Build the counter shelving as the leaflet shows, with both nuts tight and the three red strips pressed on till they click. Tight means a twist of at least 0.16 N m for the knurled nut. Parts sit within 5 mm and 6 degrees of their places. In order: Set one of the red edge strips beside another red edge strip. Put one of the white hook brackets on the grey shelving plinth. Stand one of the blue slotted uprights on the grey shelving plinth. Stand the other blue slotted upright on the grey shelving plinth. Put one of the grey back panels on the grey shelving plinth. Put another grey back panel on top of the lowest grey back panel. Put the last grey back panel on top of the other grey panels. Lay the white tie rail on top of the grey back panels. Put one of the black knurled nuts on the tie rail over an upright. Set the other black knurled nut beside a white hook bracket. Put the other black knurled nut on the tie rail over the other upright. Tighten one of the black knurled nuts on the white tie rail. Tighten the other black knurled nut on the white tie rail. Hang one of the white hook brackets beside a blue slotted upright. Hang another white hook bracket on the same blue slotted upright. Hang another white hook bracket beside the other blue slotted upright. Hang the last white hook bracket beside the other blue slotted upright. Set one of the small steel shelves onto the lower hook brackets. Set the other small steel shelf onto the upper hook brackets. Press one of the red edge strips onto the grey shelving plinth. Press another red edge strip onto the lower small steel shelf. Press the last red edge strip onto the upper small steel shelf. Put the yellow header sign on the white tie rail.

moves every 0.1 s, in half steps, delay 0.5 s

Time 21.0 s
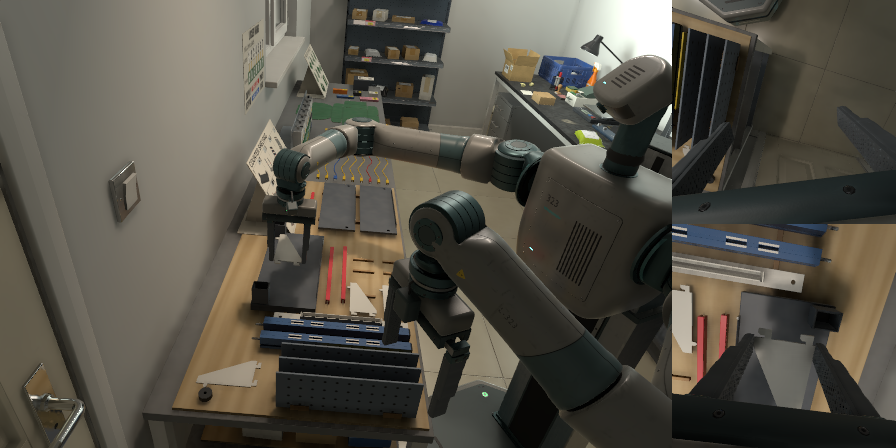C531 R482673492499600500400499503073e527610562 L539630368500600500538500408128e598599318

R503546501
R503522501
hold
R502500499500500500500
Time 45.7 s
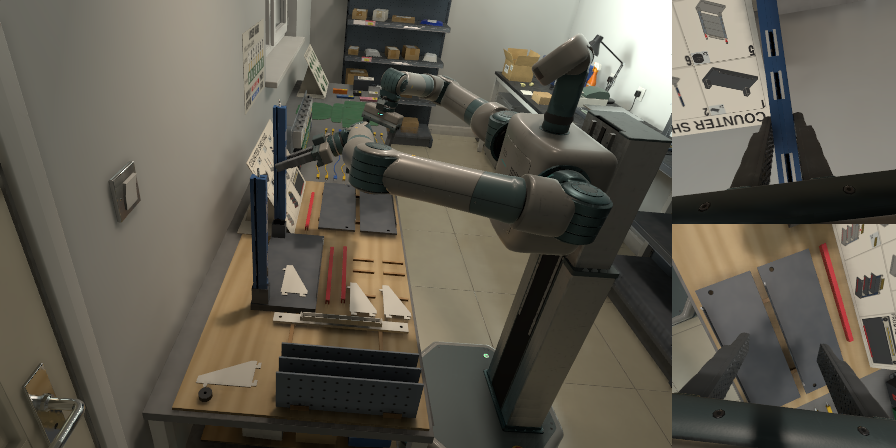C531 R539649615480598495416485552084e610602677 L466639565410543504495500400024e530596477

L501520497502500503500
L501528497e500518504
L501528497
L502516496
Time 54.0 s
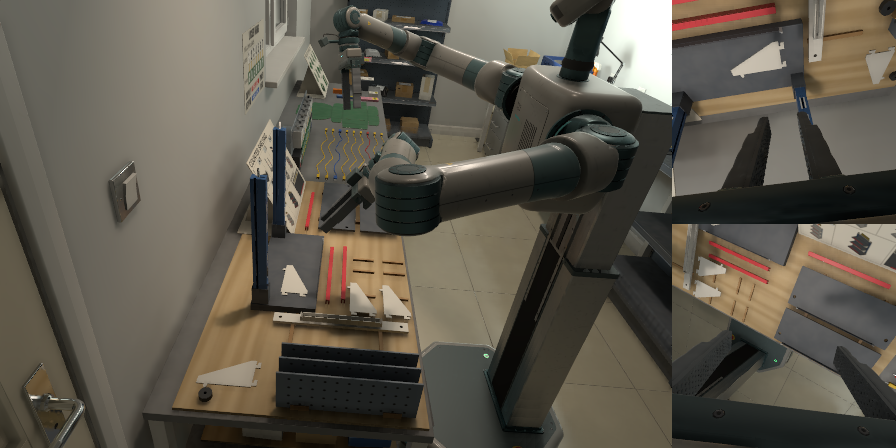C531 R520605611513593467485535592126e585568667 L504646490441581501496498400034e537578406

R467478476486542476500 L545548370498500473500e593494406
R467478476486542476500 L547548369498500473500e594494415
R467480473486542476500 L546548367498500473497
R468482470486542476500 L544548368498498473500
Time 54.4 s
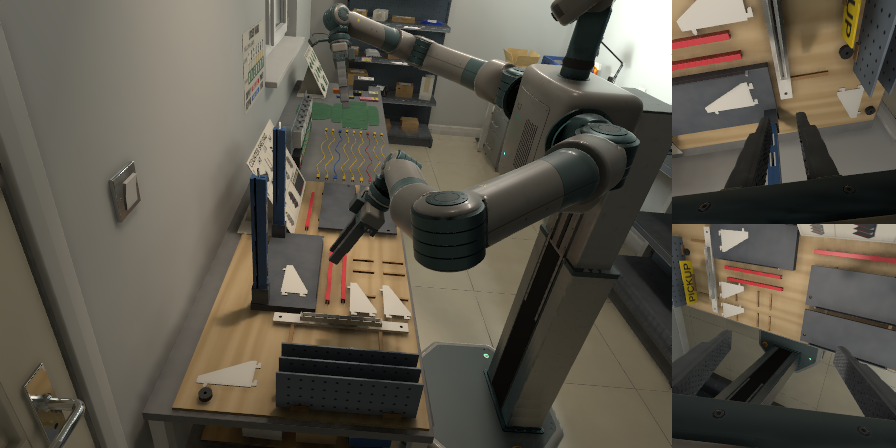C531 R514602609517588456512543590126e580568664 L511654469454589499496497400031e550578387

R468480470486542476500 L542544376499498475500
R467480469484542477500 L532532410499498482500
R467482469484542477500
R467482469484542477500
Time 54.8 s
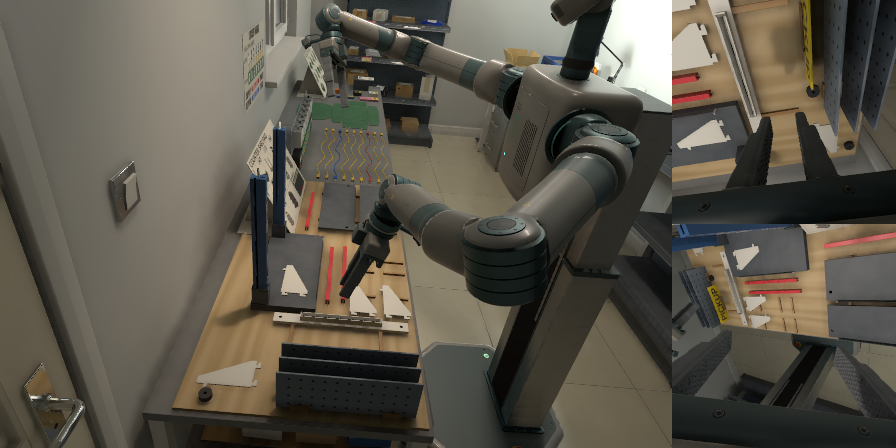C531 R508598605517581444539547580126e577568662 L518662448467595498496497400029e565577371

R467484469484540477500 L503498498499500498500
R466484467484540477500e492500495
R467484464484540477500
R467482461486542476500 L502498499
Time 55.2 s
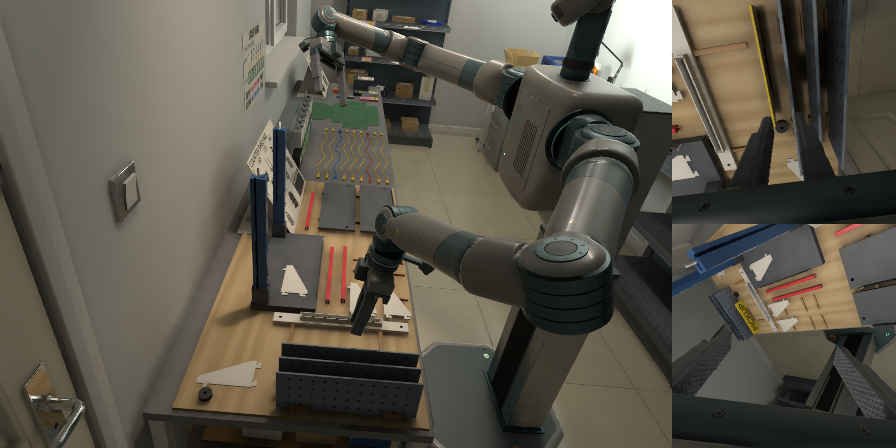C531 R503596600513574434562546564126e575568660 L524670428481598498496497400026e580577361

R467484461486542476500
R467484461486542476500
R467486461484542477500
R467486461484542477500
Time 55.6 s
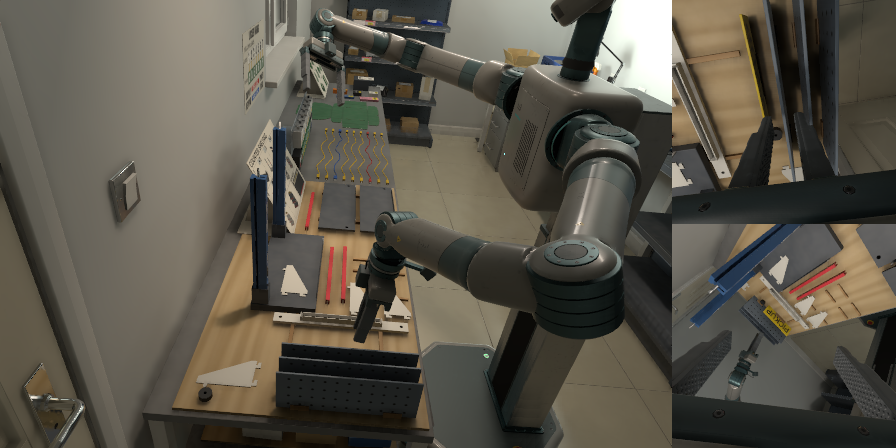C531 R497593595507566426580541544126e574569660 L525670426483598497496497400026e581578360

R467486461484542477500
R468486459484542477500
R468486459484542477500
R468488459484542477500
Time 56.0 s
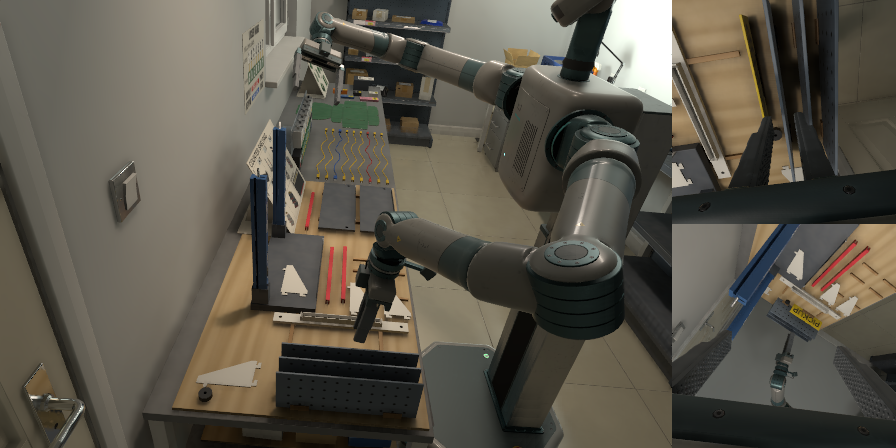C531 R492591590499561420592533523126e574569660 L525670426483598497496497400026e581578360

R468488459484542477500
R468490459483542475500
R468488459484540477500
R468488459486540476500
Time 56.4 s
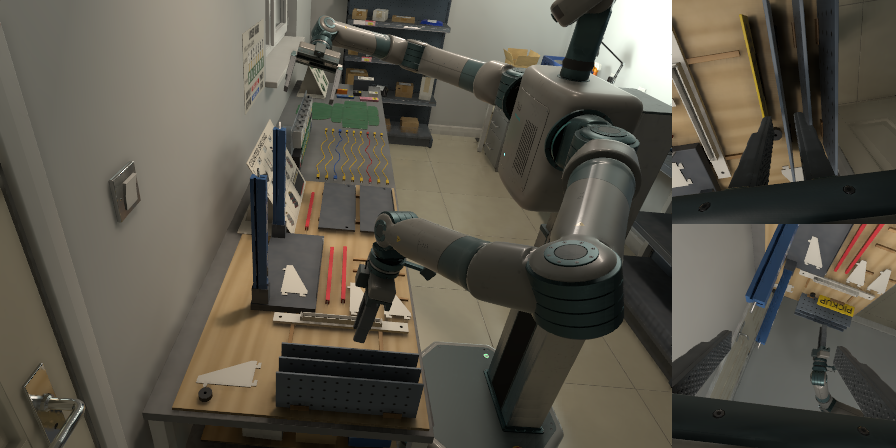C531 R485589583486554417598519495126e576570661 L525670426483598497496497400026e581578360

R471488459487538478500
R480492470490528483500
R491494485
R500496496496506498500
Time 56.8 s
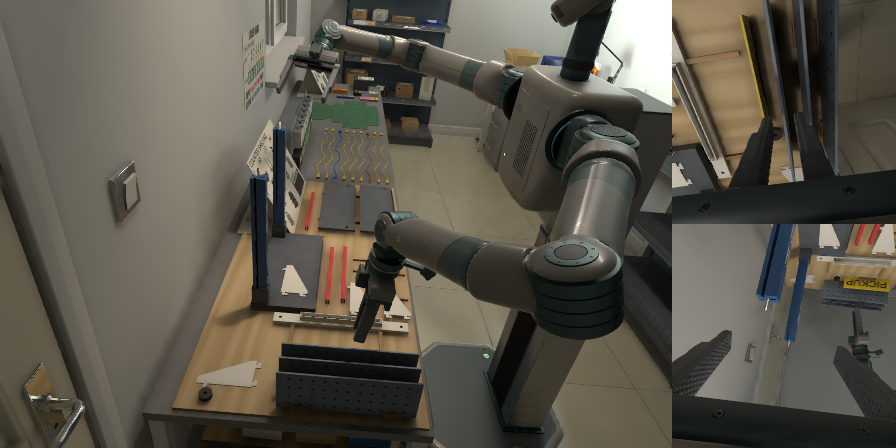C531 R480588576473549417596504471126e576570662 L525670426483598497496497400026e581578360

hold
hold
R503498501
hold
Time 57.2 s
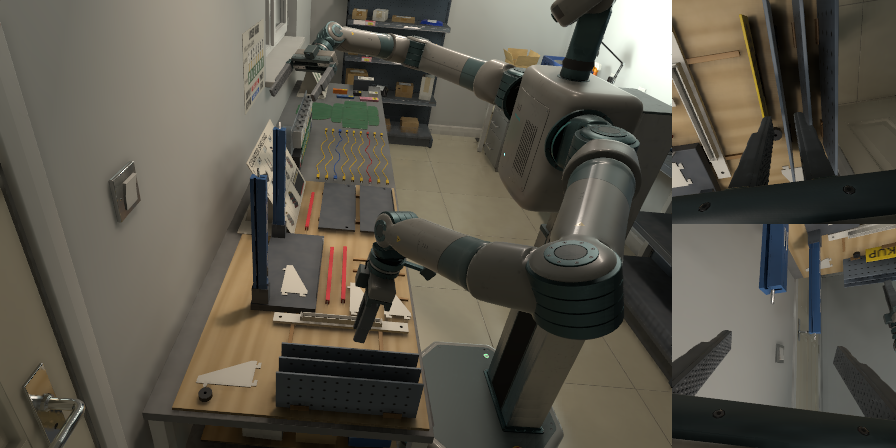C531 R475586570463548420588490453126e575567661 L525670426483598497496497400026e581578360

hold
R503500501 L500500500
hold
hold
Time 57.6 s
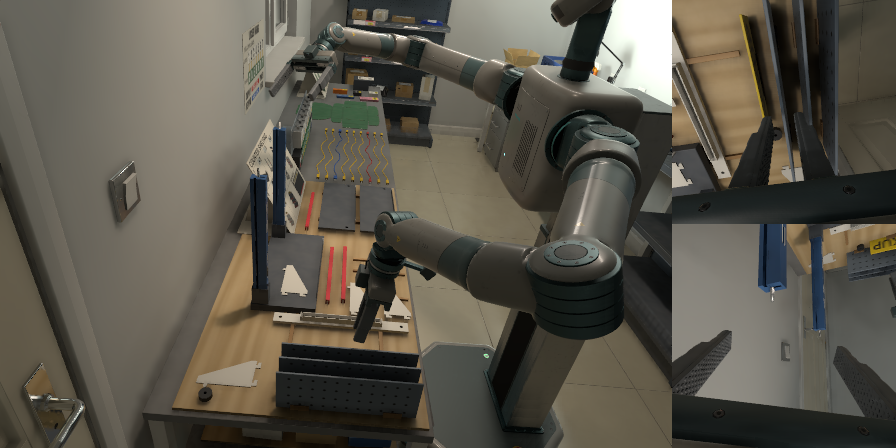C531 R474586569460547421585487450126e576567661 L525670426483598497496497400026e581578360

L503500501
R503498501
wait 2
L496526500
L491554501
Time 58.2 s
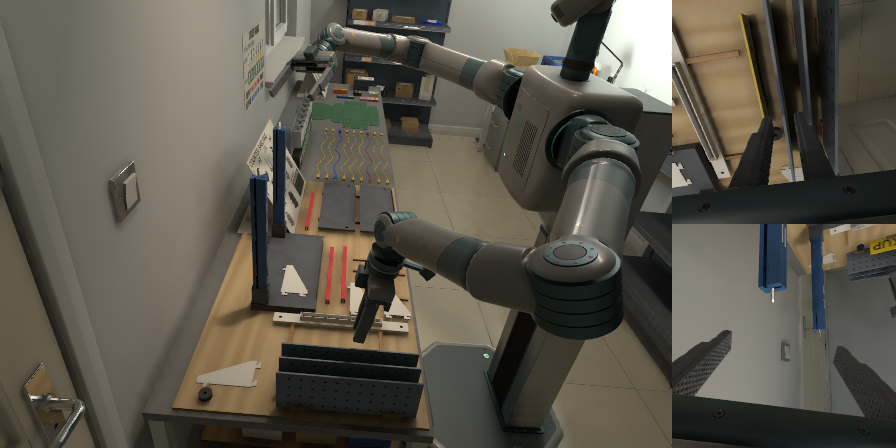C531 R474586569460547421585487450126e576567661 L525671426483598497496497400026e581578360

L487578501e474530518
L486582499e471532522
L488568500
L493552500
L499528498
L500512500
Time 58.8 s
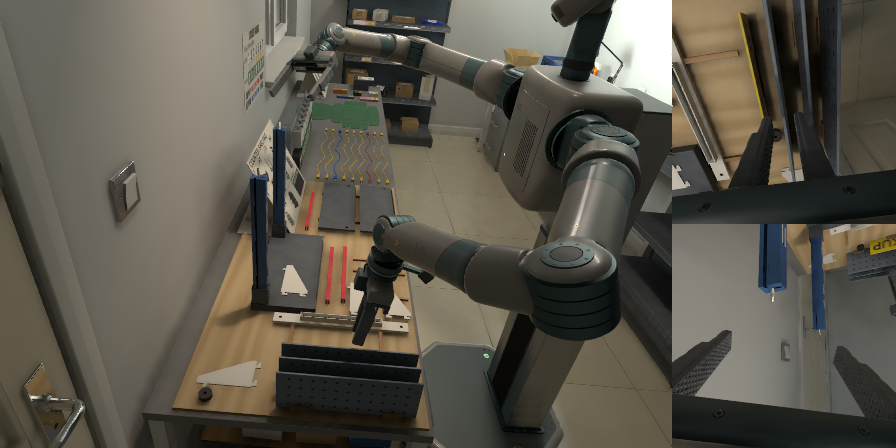C531 R474586569460547421585487450126e576567661 L524674426483598497496497400026e580579361

hold
L502500499500500500474
hold
hold
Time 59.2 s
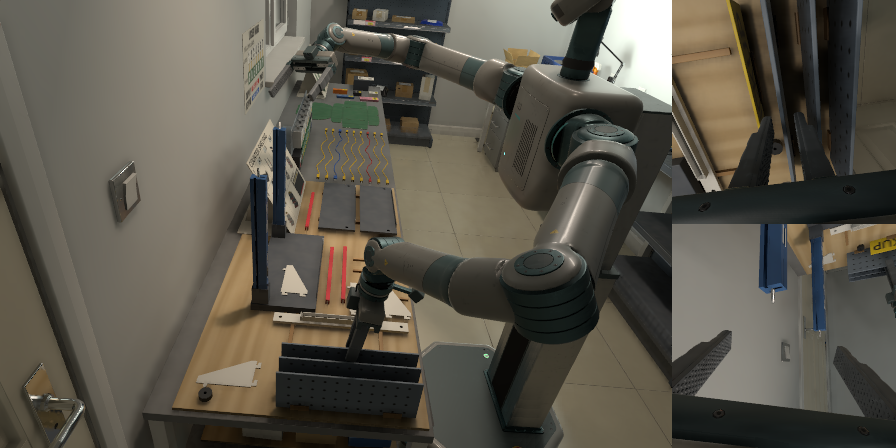C531 R474586569460547421585487450126e576567661 L522686426483599497496496400026e576584363

hold
L503494501
L503476501
L501454502
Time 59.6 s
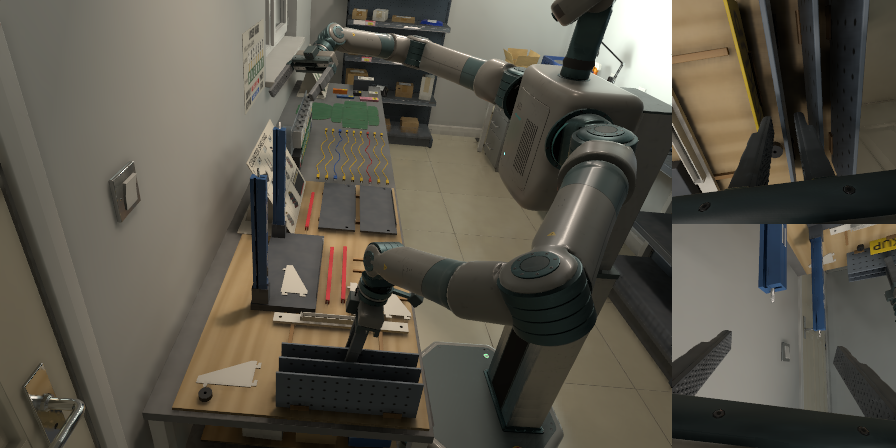C531 R474586569460547421585487450126e576567661 L522688426483598497496497400018e576585364

L500436500
L500432500
L502448499
hold
L503488501
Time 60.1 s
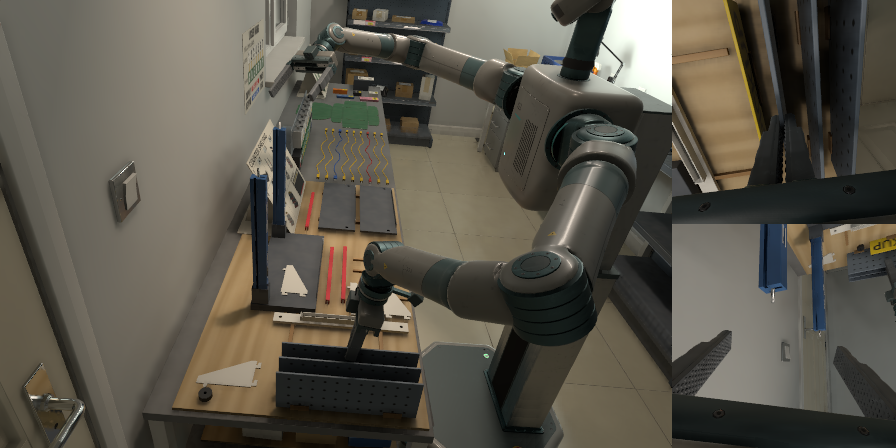C531 R474586569460547421585487450126e576567661 L522687426483599497496496400004e576585364

hold
hold
hold
L536468509
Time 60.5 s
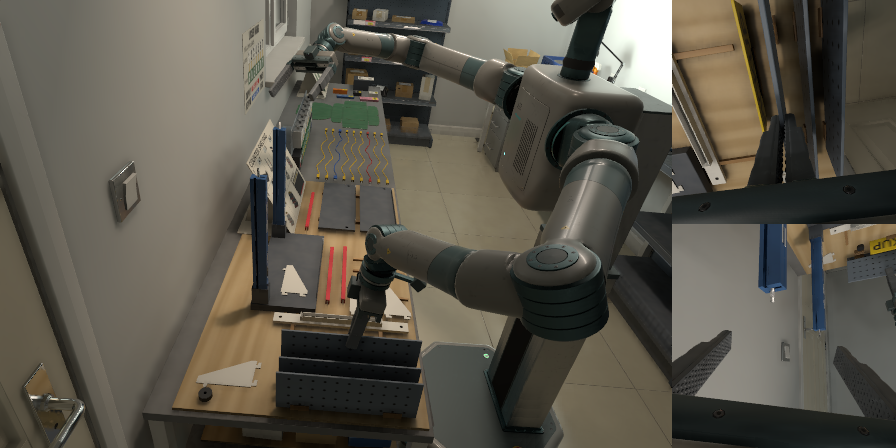C531 R474586569460546421585487450126e576567661 L522677426483598497496497400004e578581362

L566436521501502502500e522474487
L570404539501510502500
L549390554500522500500
L505390570499534498500
L467394581499542498500
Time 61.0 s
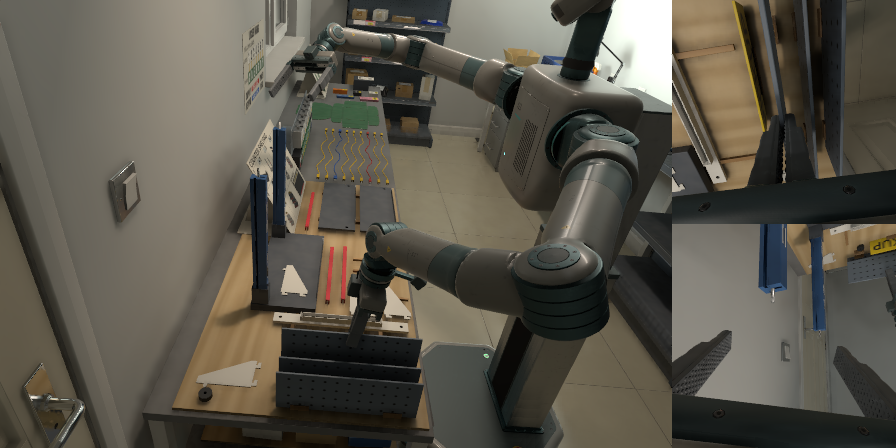C531 R474586569461547421585487450126e576567661 L522677426483599497496497400004e578580362

L440400586502546499500
L430402589502548499500e420446560
L427402588502548499500e424444560
L429400587501548502500e425446566
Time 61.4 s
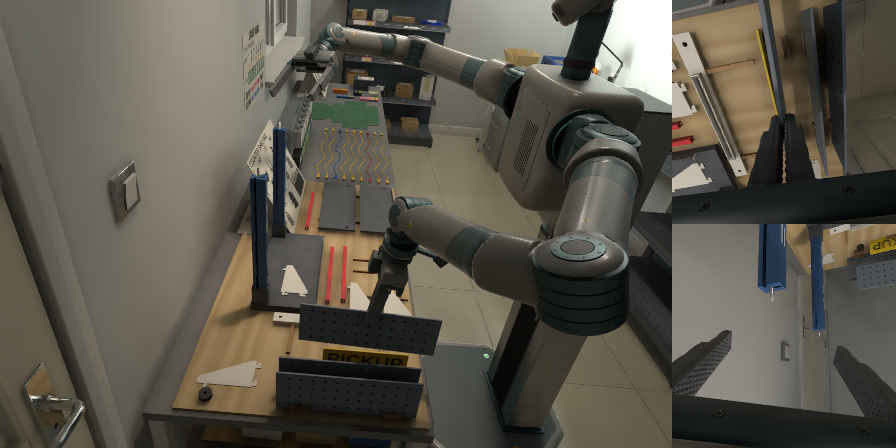C531 R474586569460546421585487450126e576567661 L531662432482598499490497401004e581575360

L429400587501548502500e431446567
L429402587501548502500
L429402587503548501500
L428404586503548501500
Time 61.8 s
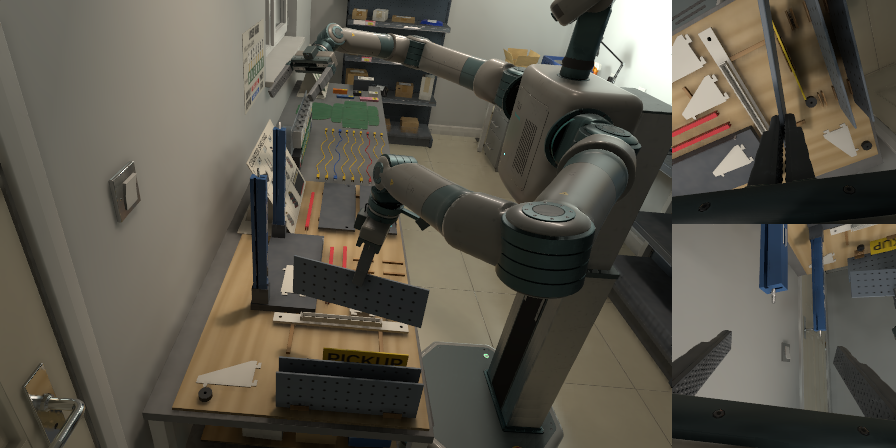C531 R474586569461547421585487450126e576567661 L522647446484599503465497406004e571568366

L428402586501548502500
L428402586501548502500
L431402586501548502500
L431404586501548502500
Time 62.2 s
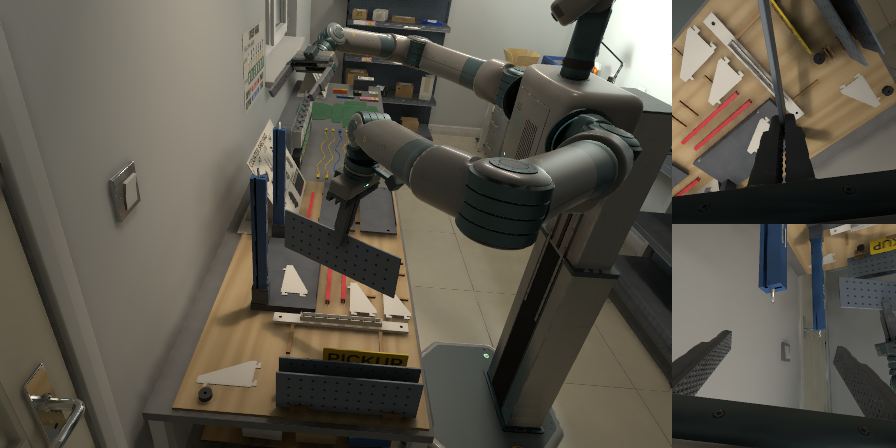C531 R474586569460547421585487450126e576567661 L510631460486599508441498420004e559559377

L430402585501548502500e449460605
L431404584501548502500e452460613
L430402585503548501500e456462620
L431404584501546502500e458464631
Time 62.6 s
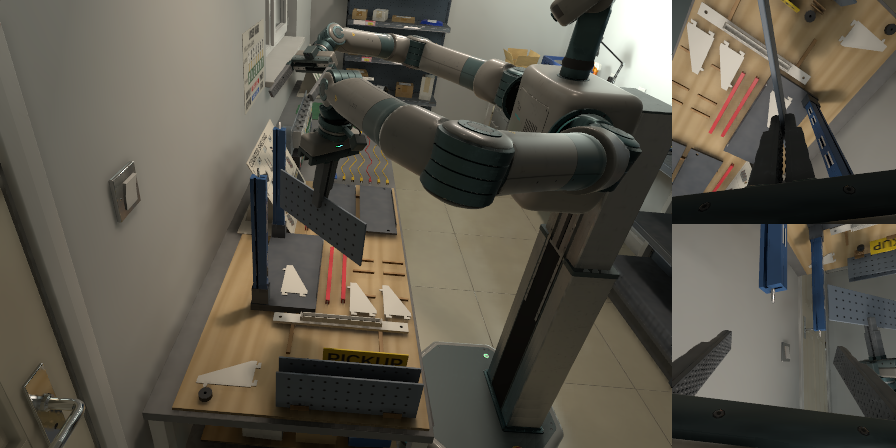C531 R474586569460547421585487450126e576567661 L498616474489599512421499439004e549552390

L431404584501546502500e462464642
L431406584501546502500e469466654
L435418586501542502500e475472667
L438432591501538502500e484476683
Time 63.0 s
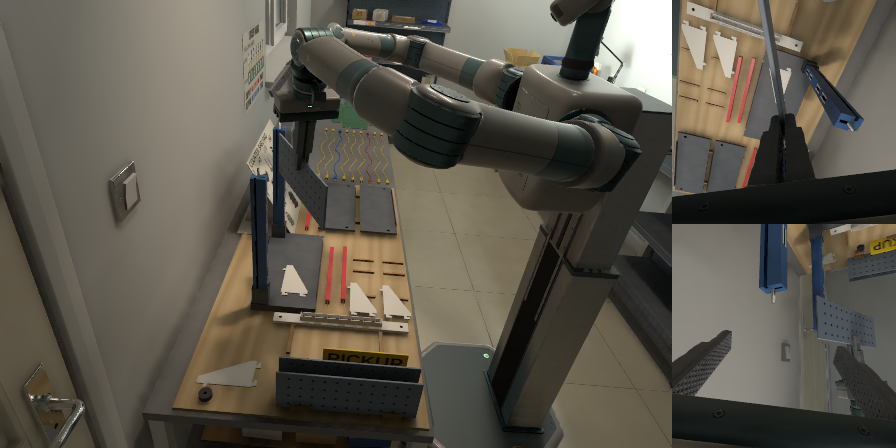C531 R474586569460547421585487450126e576567661 L488602486493599515409499459004e541546406

L449464601501528502500
L458494612
L471512595
L484514559499502503500
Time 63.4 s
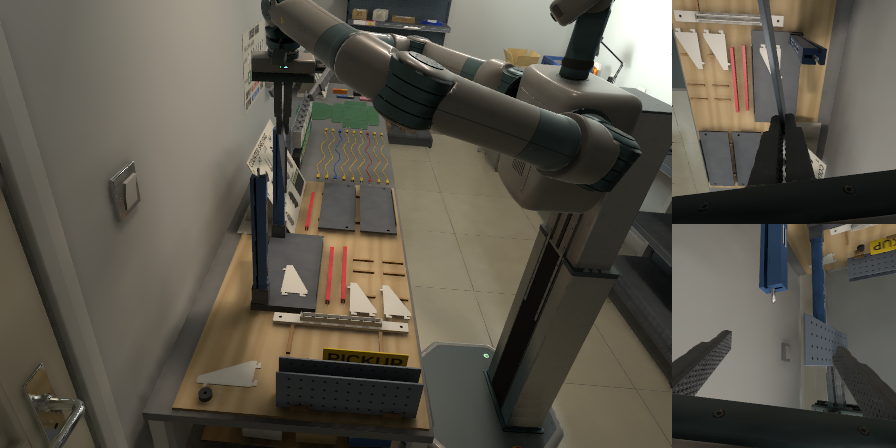C531 R474586569460547421585487450126e576567661 L474585502499599517401501488004e535540428

hold
L502502499
hold
hold
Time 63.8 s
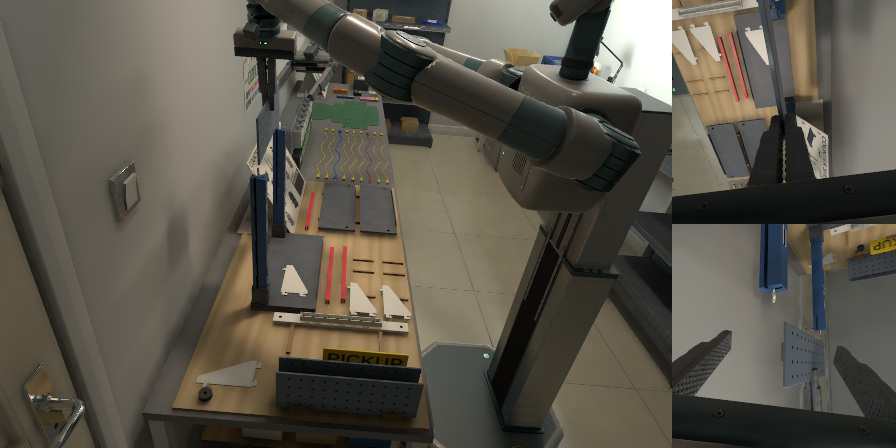C531 R474586570460547421585487450126e576567661 L465580519502598518400501504004e532537457

hold
hold
L509498499
L510498497
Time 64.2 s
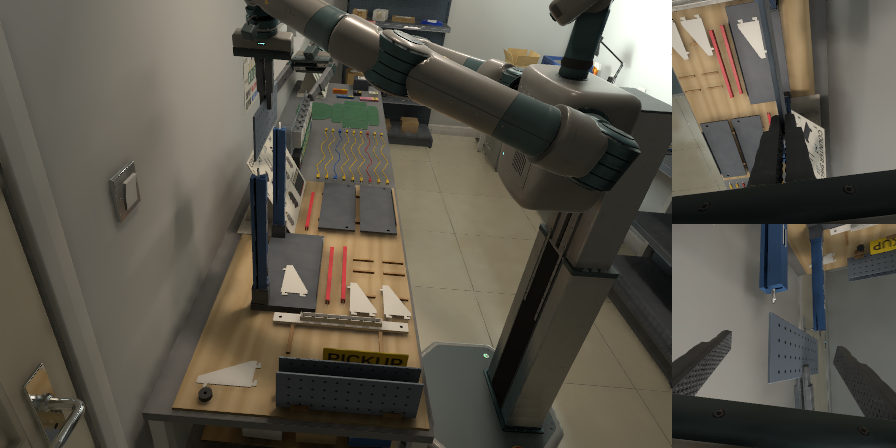C531 R474586570460546421585487450126e576567661 L463581524501598517400500504004e533538468

hold
L509498495
hold
hold
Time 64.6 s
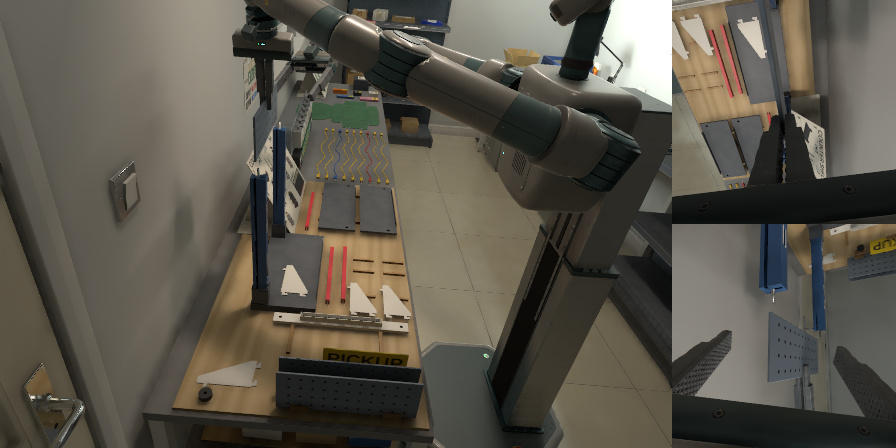C531 R474586570460546421585487450126e576567661 L463581525501598517400500504004e533538469

hold
L505518492
L504538488
L503546486
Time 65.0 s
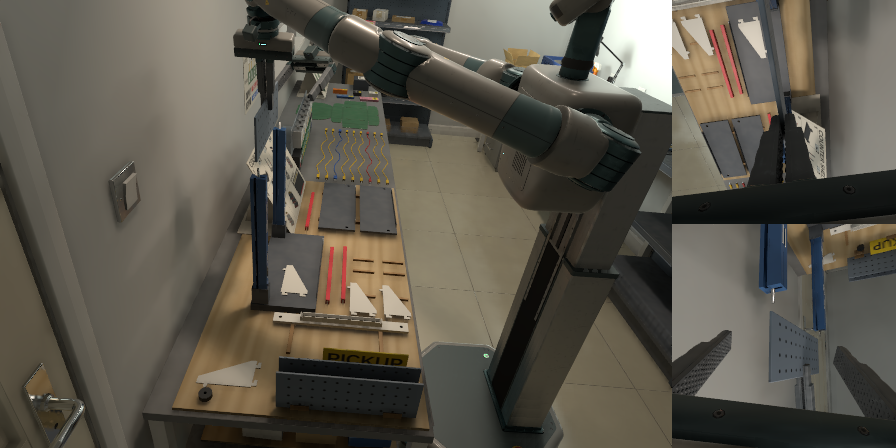C531 R474586569460546421585487450126e576567661 L464582524501598517400500504004e533538467

L504536491
L506526494
L506520499
hold
L504506495
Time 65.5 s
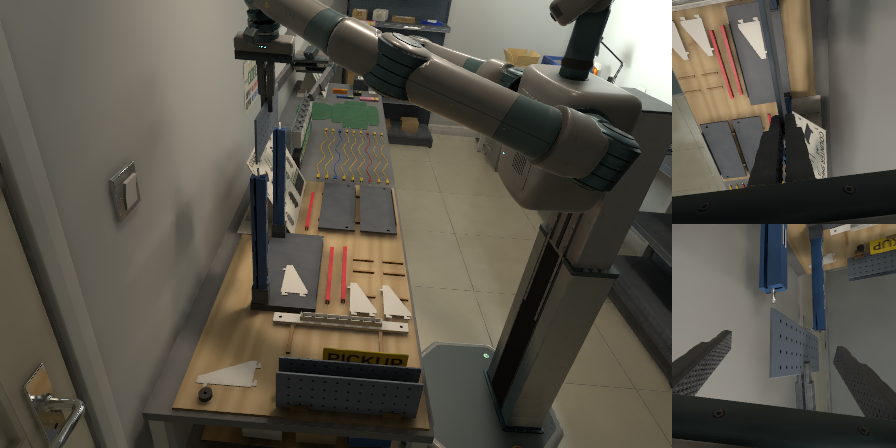C531 R474586570460546421585487450126e576567661 L464584524501599517400500504004e532540465

hold
hold
hold
hold
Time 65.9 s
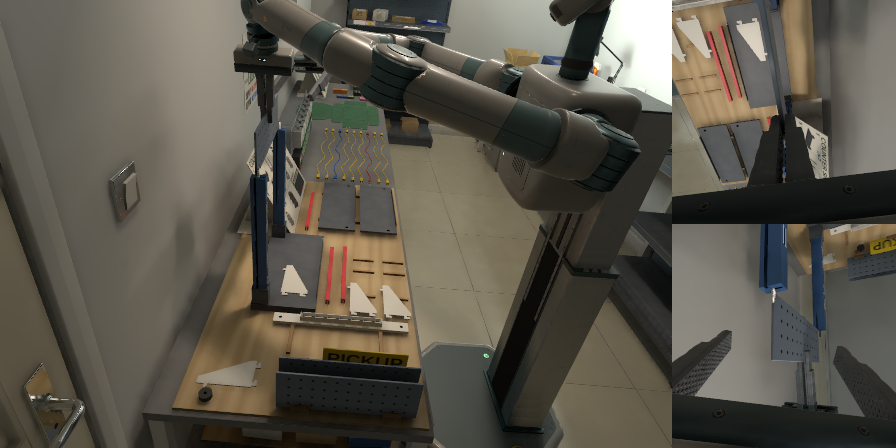C531 R474586569460547421585487450126e576567661 L464590523501598517400500504004e531543461

hold
hold
L504496495
L503496493
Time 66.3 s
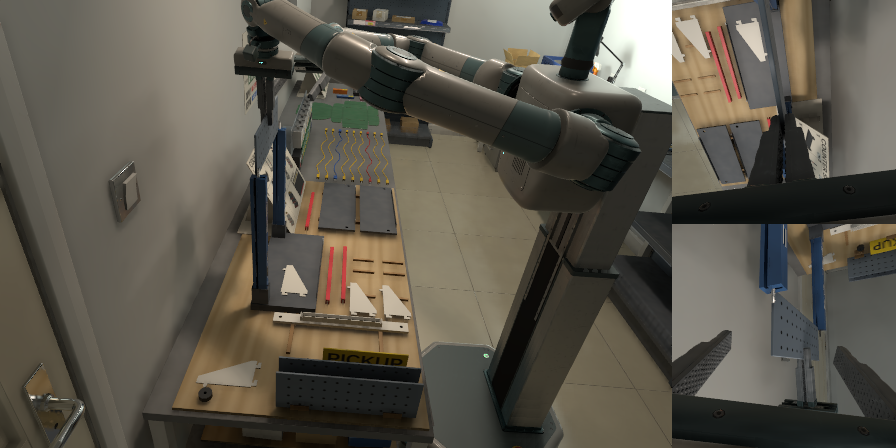C531 R474586569460546421585487450126e576567661 L464591523501598517400500504004e530544461

hold
L504496495
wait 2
L505538497e495518496
L505580497e490544480
L504618495e484562474
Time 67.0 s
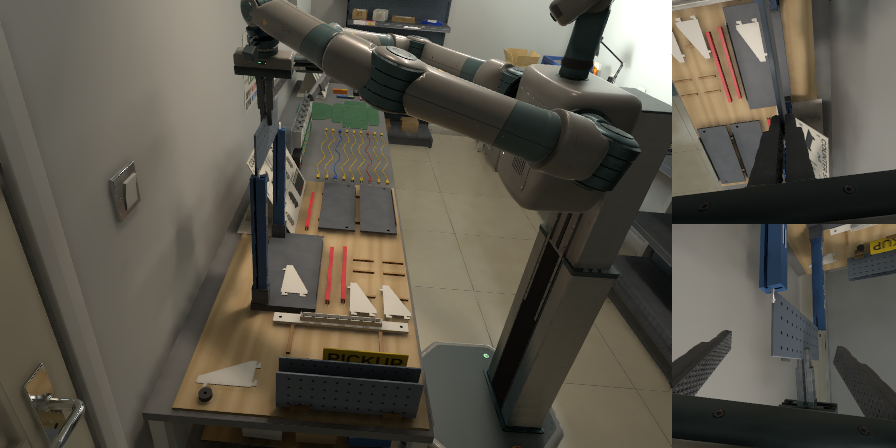C531 R474586570460546421585487450126e576567661 L464591523501598518400500504004e530544461

L504628495e483574480
L502630496e488574484
L505630497e489576490
L505628497e491576496
L505628497e495574499
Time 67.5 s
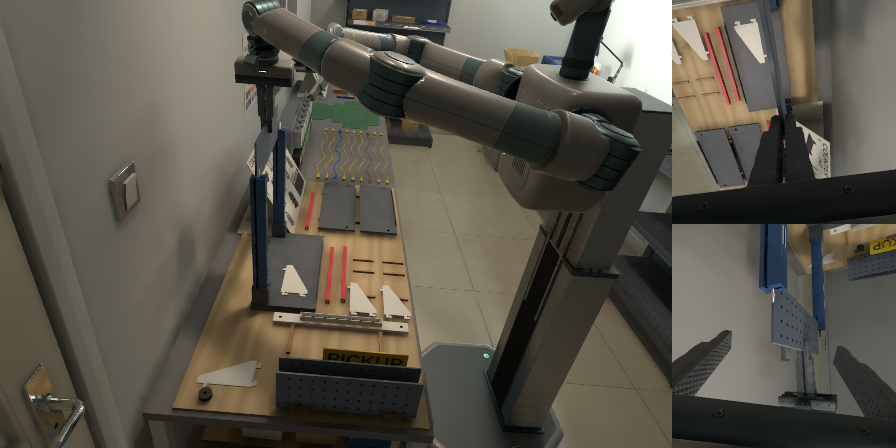C531 R474586570460546421585487450126e576567661 L464598523501598517400500504004e530546459

L504628495
L504630495
L504630495
L504630495
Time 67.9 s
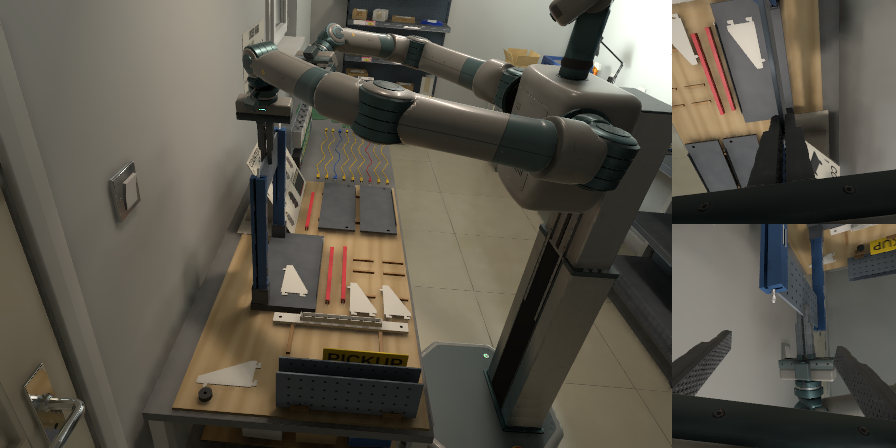C531 R474586570460546421585487450126e576567661 L464620523501598518400500504004e528557454

L504630495e504580526
L504626495e505574532
L504602495
L503570493
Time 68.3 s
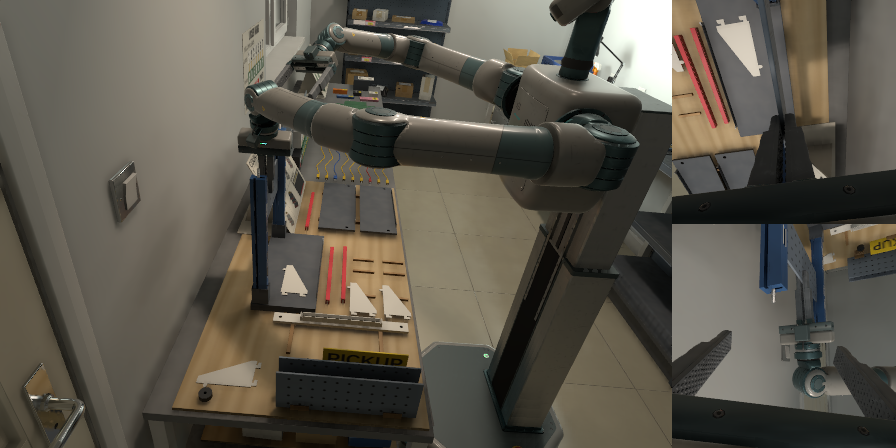C531 R474586570460546421585487450126e576567661 L464641523501598518400500504004e527569452

L503536493
L503514493
hold
hold
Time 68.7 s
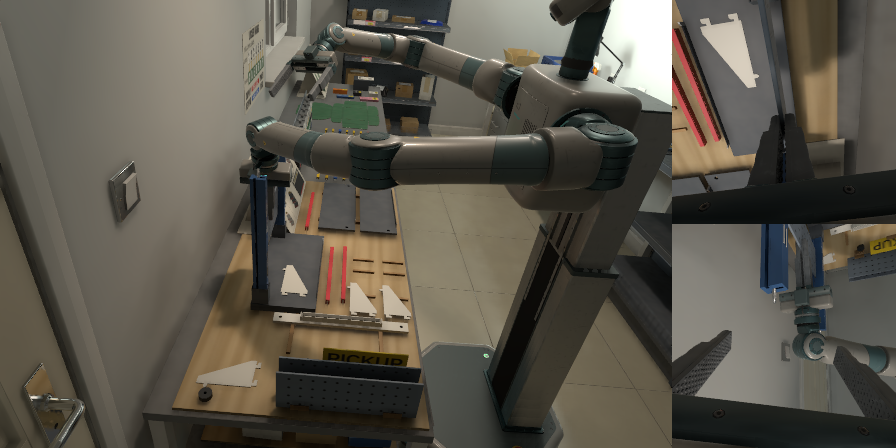C531 R474586570460546421585487450126e576567661 L464662523501598518400500504004e527581454

hold
L503500493500500500522
hold
L503500493
